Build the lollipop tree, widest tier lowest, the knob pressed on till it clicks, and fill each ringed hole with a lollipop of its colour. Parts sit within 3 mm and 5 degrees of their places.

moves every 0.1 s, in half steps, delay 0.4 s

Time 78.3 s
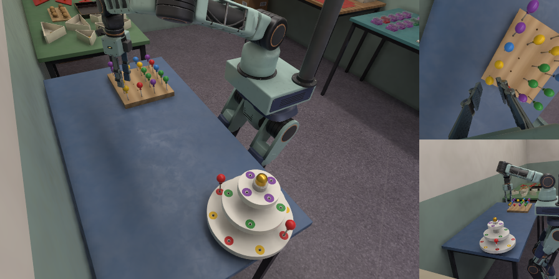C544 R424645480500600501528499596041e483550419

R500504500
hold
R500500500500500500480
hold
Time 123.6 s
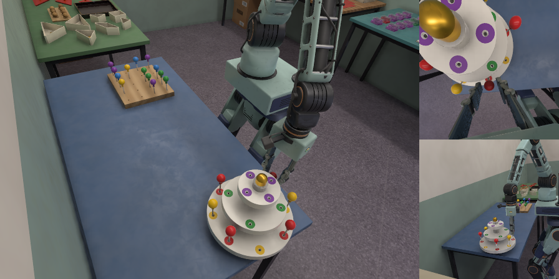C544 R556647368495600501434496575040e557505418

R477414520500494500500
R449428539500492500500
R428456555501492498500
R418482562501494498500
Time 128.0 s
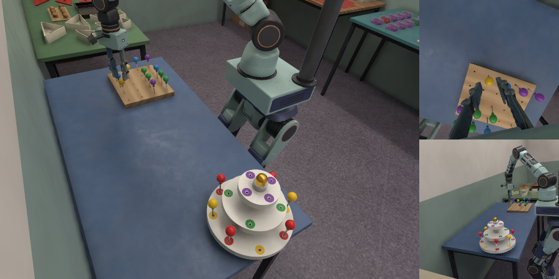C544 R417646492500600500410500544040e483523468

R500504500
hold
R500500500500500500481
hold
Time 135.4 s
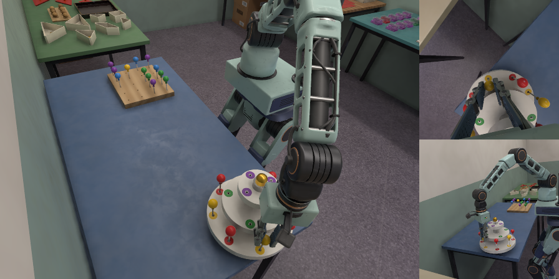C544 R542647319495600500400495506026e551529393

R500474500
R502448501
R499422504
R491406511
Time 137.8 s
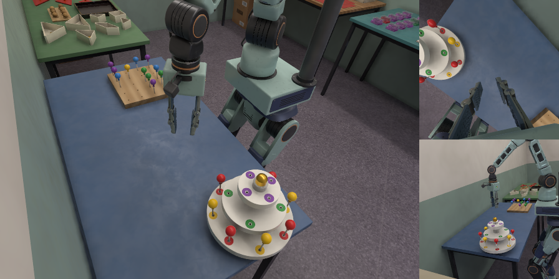C544 R486619391498600499400498506040e536496442

R449516597
R450516598
R451516594
R451516594
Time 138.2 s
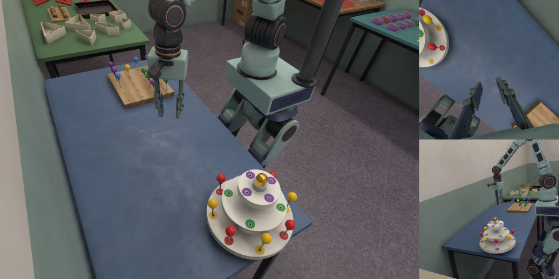C544 R475622411498600499400498506040e533495448

R449516597503500500500
R450516596
R451516594
R449516597
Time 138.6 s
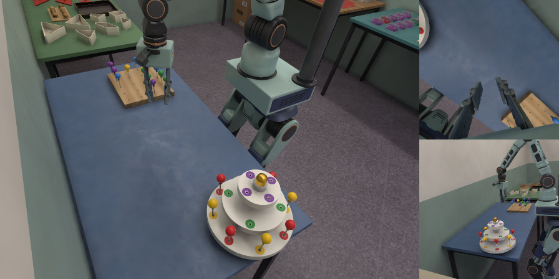C544 R464626433498600499400498506040e527496451

R450516598
R452516597
R450516596500500500500
R450516596
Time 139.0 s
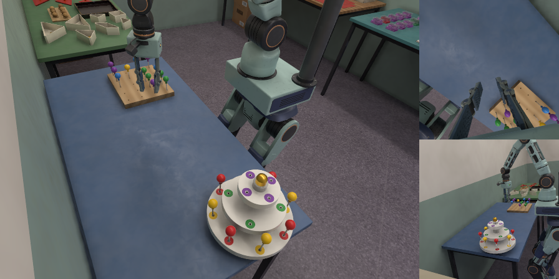C544 R453629454499600500400499506040e517499455

R450516598e447530525
R452516597503502500500e448534527
R451516594e450536537
R450516596e452538541
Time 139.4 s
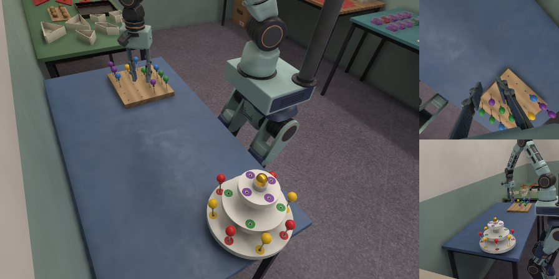C544 R442633475500600499400500506040e506504461

R450516596e452540544
R451516594e456544546
R452516592e459548549
R453514588e463550547
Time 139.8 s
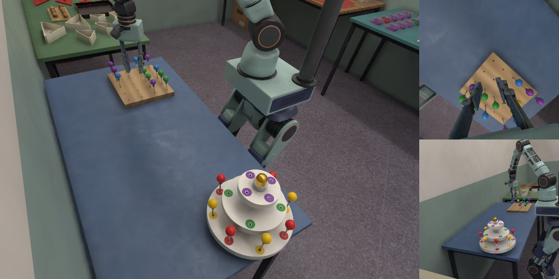C544 R431637497501600500400501507040e494512469

R464510568
R477508545
R489504524
hold
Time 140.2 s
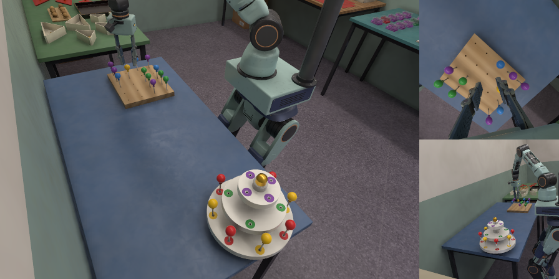C544 R419640519501600500400501507040e484523480

R500498500500500500500
hold
hold
R500516500
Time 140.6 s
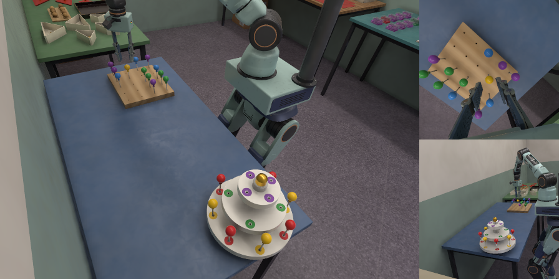C544 R417641524500600500400500507040e482527484

R500530500
R500538500
R500540500
R500534500
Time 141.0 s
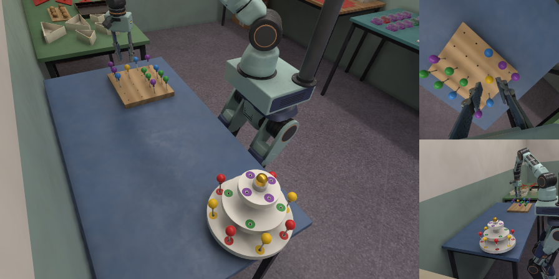C544 R417642524501600500400501507040e481528484

R500526500
R501514498
hold
hold
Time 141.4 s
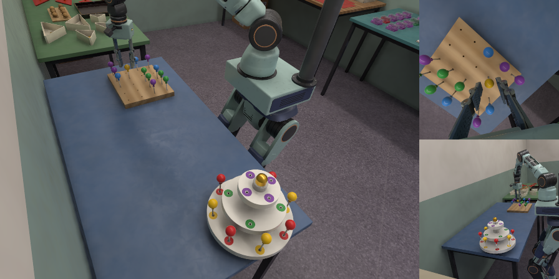C544 R417650524501600500400501507040e479532485

R500500500500500500481
hold
hold
hold
hold
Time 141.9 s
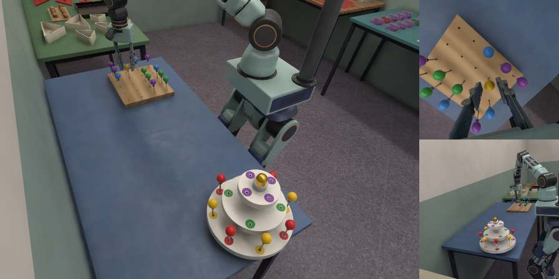C544 R417652524501600500400501507040e479533485

hold
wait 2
R500496500
R500476500
R501454496
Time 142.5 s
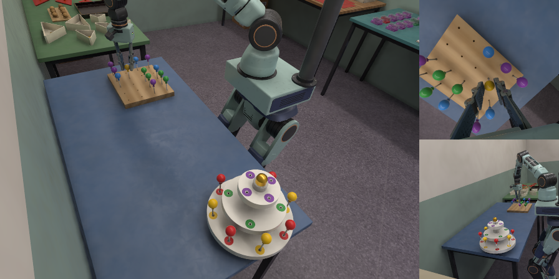C544 R417652524501600500400501507025e479533485

R512448479
R526456457
R541472433502498501500
R551486413e539448444
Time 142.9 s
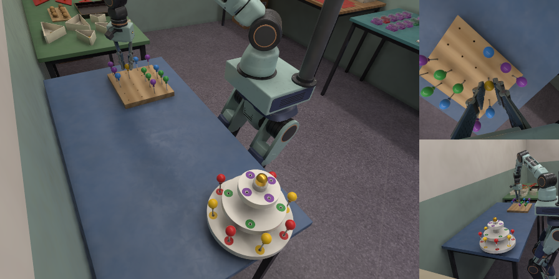C544 R417649524500600500400500507024e480530485

R556496404e537454443
R554498405e538458451
R557498405e542460454
R558498408
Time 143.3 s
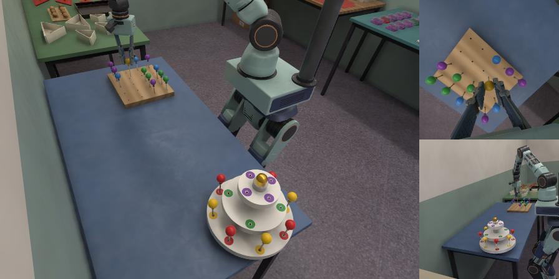C544 R424641512499600501400499506024e489518475

R556498407
R556498407
R560498405500500500500
R559498406
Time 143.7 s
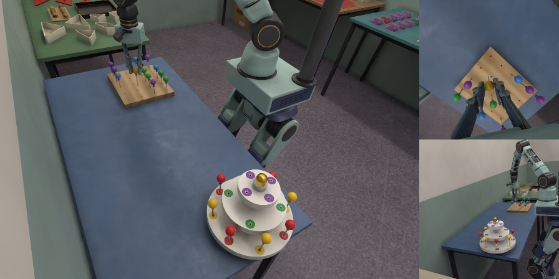C544 R436640491499600501400499506024e498509465

R560498407
R560498407
R560498407497500500500
R562498412
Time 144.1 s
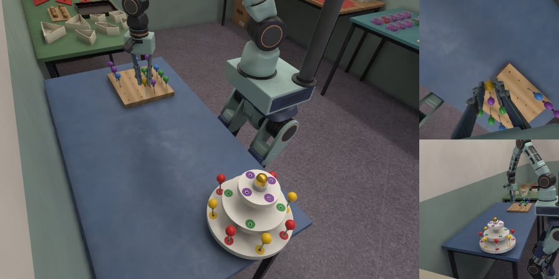C544 R449640471498600502400498506024e509503457

R564498413e546488470
R568498411500500500500e546490470
R571498413
R570498418
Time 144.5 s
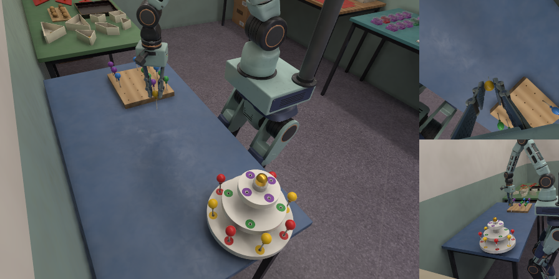C544 R462639450498600501400497506024e519499451

R573498417
R574498419
R578498421
R576496423
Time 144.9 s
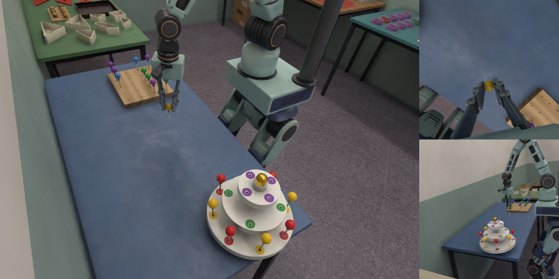C544 R477639431497600502400497506024e529496446

R578496421
R579498422500500500500
R581498424
R579498422
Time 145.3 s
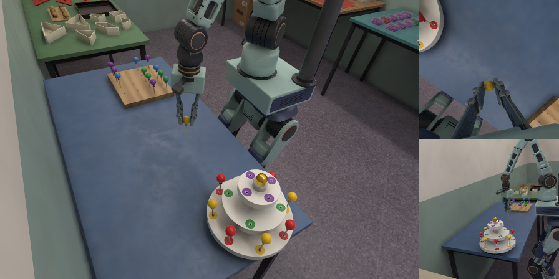C544 R494638414497600502400497506024e537496442

R578498421e535506469
R577498426e534510466
R577498426499500502500e529510470
R570498431e526512470
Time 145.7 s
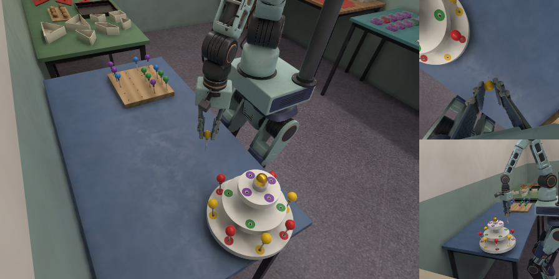C544 R512638396496600502400496506024e543496437

R557498443
R540500463
R519500482
hold
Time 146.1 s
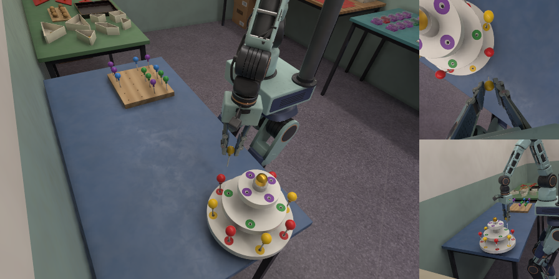C544 R529637380495600502400495506024e551499430

hold
hold
R500512500500500497500
R500524500
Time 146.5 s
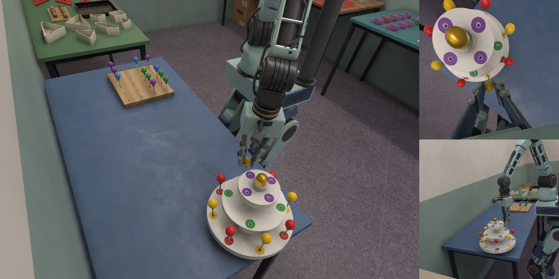C544 R536637373495600502400495506024e553500427

R499526502500502497500
R499520502
R500518500500500500500
R501520498
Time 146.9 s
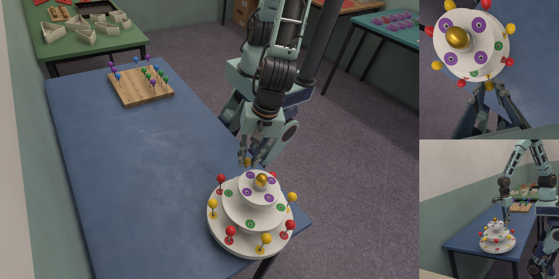C544 R536639373496600501400496506024e552501425

R501520498
R500518500
hold
hold
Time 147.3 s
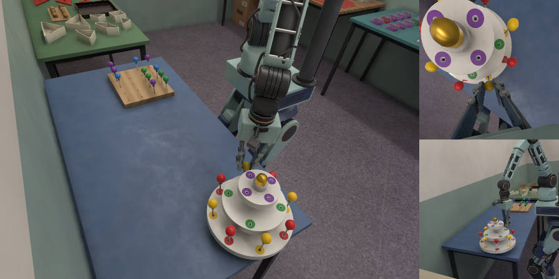C544 R536644373497600502400497507024e552503422

R500500500
hold
R500500500500500500516
hold
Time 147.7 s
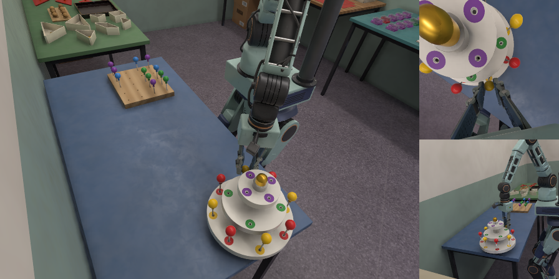C544 R536647373497600502400497507024e551504420

hold
hold
R500496500
R500474500
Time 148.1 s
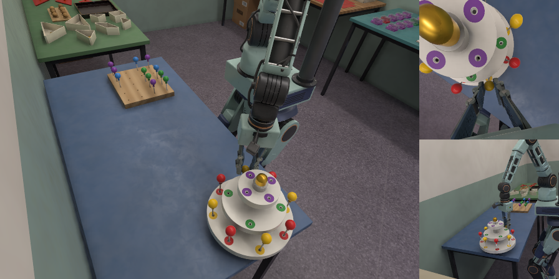C544 R536647373497600502400497507033e551504420

R500448500
R490424510500502500500
R476414524
R456430546501504498500
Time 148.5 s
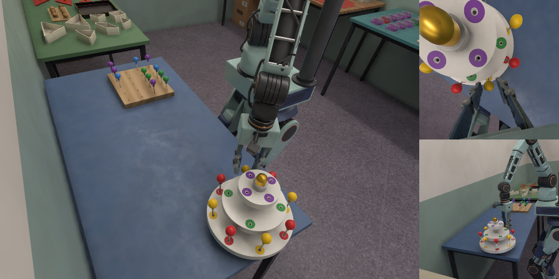C544 R536644373497600502400497507041e551503422

R435458566501504498500
R426486574501504498500
R424502577500504500500
R424510580
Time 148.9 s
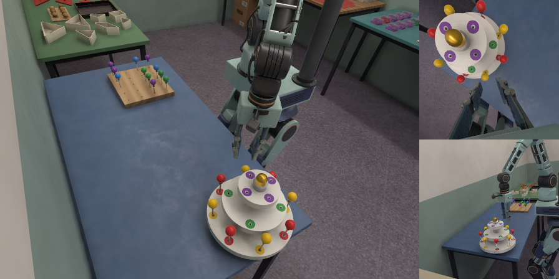C544 R531628378497600501400497509041e550496438

R424512583502504501500
R427512583
R429512584502504501500
R431512588
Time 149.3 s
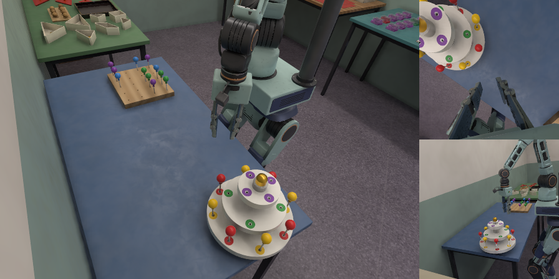C544 R514627395499600501401498511041e546493447

R437512590502504501500
R441512591502504501500
R444512593500504500500
R447512596502504501500
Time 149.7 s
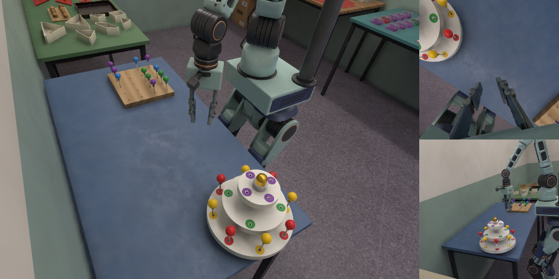C544 R499629414499600501401499514041e542493452

R449512600502504501500e476504499
R456512598502504501500
R456512601
R457512603503504500500
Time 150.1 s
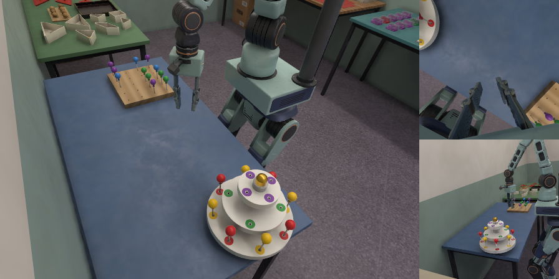C544 R486632435499600500401499517041e538493454

R459512603
R462514603502502501500
R464512604502502501500
R465512605502504501500
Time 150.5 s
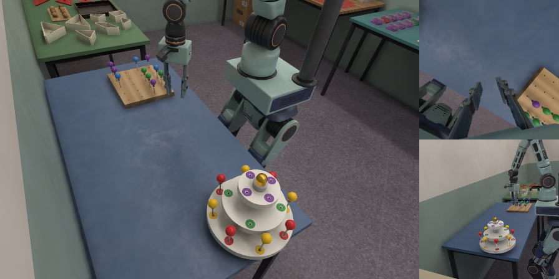C544 R476634457500600500402500520041e530494455

R464512604
R464512604500504500500e442526525
R465510602
R465510602503504500500
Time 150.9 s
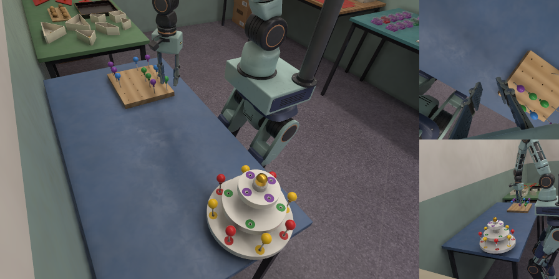C544 R468637480500600500402500522041e519498459

R467510596
R475510574502502501500
R483506550
R493502525502502501500
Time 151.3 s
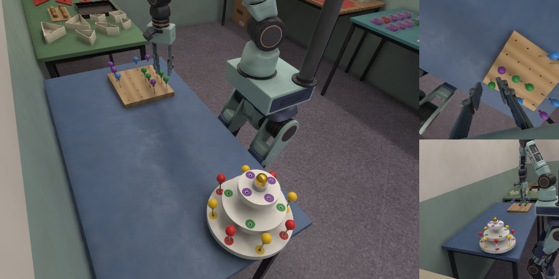C544 R461639503501600500403501525041e506504466

R497500508
hold
hold
R500514500
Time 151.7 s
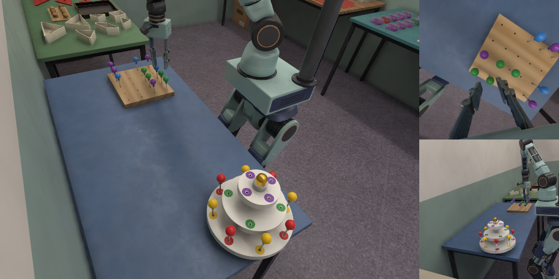C544 R457641515501600500403501526041e500508472

R500530500
R500538500
R501538498
R500534500
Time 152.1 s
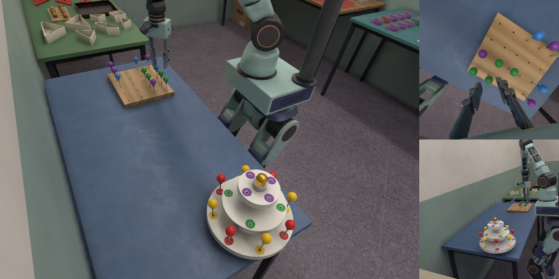C544 R456642515500600500403500526041e499508472

R500528500
R500514500
hold
hold
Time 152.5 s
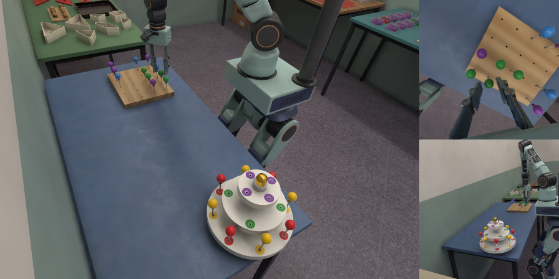C544 R456650515500600500403500526041e495512474

R500500500500500500481
hold
hold
hold
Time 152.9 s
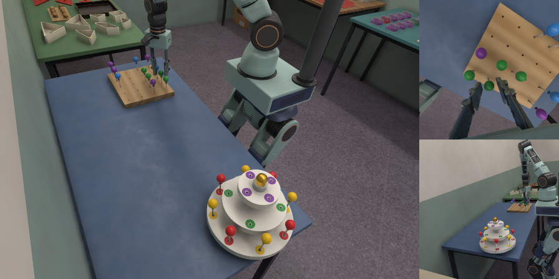C544 R456652515500600500403500526041e494513475

R500496500
R500476500
R500450500500500500496e526476480
R501424496e542466472
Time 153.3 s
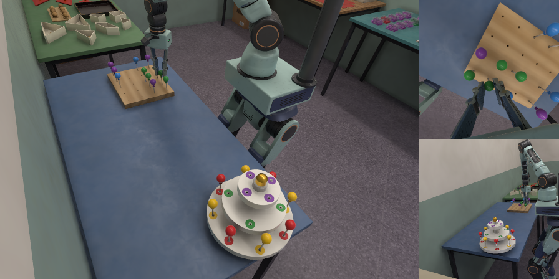C544 R456652515500600500403500526024e494513475

R501408486500502500500e556458471
R505404468
R505412448500504500500
R504428424
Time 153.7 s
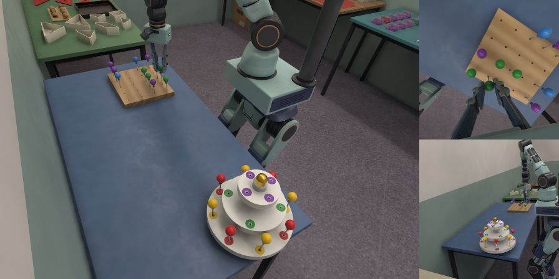C544 R456642514500600500403500526024e500508471

R505450407
R506468395500504500500
R509480392
R509486392498502499500
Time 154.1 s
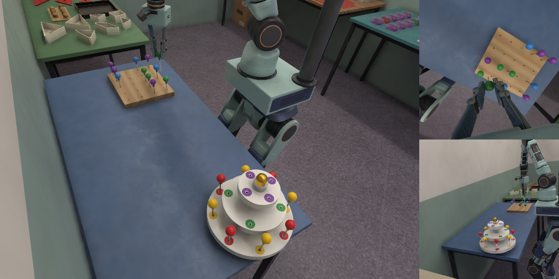C544 R457623504499600501404499528024e516498465

R508488389498502499500
R508488389498504499500
R509486392
R507486391499502502500
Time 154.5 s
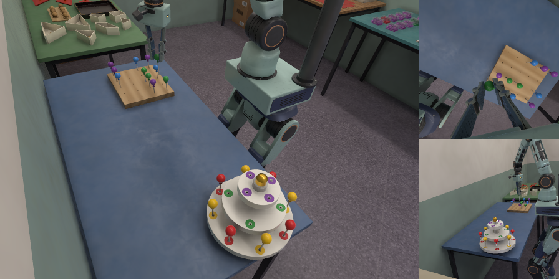C544 R459617480499600501405498530024e528494461

R507488391499502502500
R510488393497504500500
R514488392
R524490392500502500500
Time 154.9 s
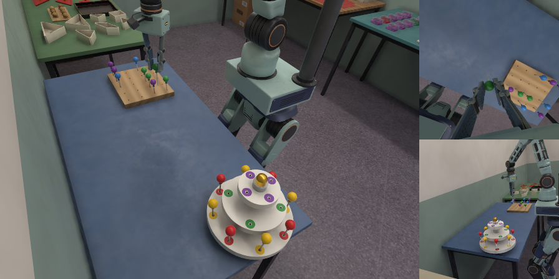C544 R461614456498600502405498532024e533493458

R535492398500504500500
R546494404
R556496407497502500500
R565500411497502500500
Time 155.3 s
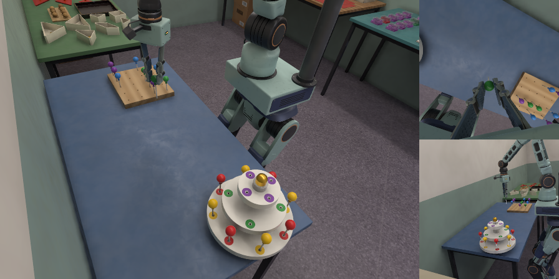C544 R464612432498600502406497535024e535493454

R573504420500504500500
R581506429500504500500
R586506433
R588506437498502499500
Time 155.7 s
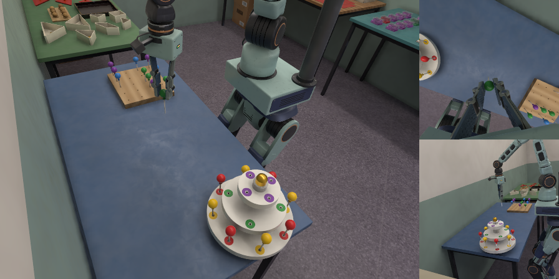C544 R476611411497600502407497537024e539493452

R590508438498504499500
R590508438e521502483
R592508438500502500500
R590508438500502500500
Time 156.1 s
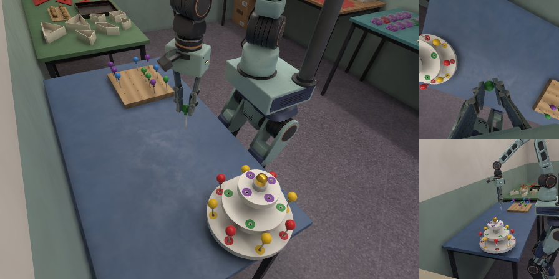C544 R495612396497600502408496539024e543493451

R588510440498504499500
R588510440
R588508440498502499500
R587510441500502500500
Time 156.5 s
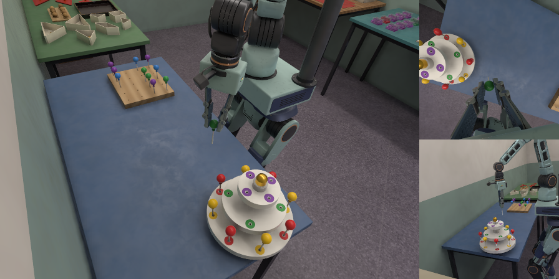C544 R515614383496600503409495541024e547493446

R579514445500502500500
R558520459498502499500
R534524476498502499500
R516518490
